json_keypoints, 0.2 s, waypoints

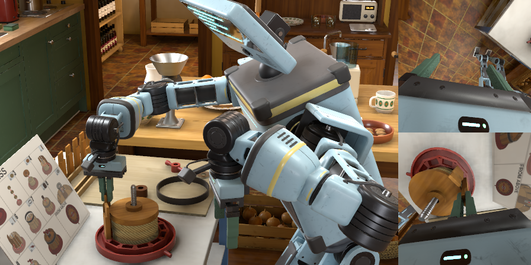R 537 -98 142, 0 -1 -100, 94 -34 0, 7. L 306 411 310, 0 0 -100, 0 -100 0, 110. Base. Camera 546 1473 944, -16 -92 -37, -98 17 0
{"right": {"points": [537.9, -96.9, 261.9, 524.8, -93.9, 141.9, 550.0, -103.0, 141.9]}, "left": {"points": [306.5, 411.0, 430.3, 306.2, 345.8, 310.4, 306.2, 475.8, 310.2]}, "base": [0.0, 0.0, 0.000]}

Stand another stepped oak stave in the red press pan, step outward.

{"right": {"points": [537.7, -96.6, 244.9, 528.0, -95.0, 124.9, 546.8, -101.8, 124.9]}, "left": {"points": [306.4, 411.2, 430.5, 306.0, 346.1, 310.6, 306.0, 476.1, 310.4]}}
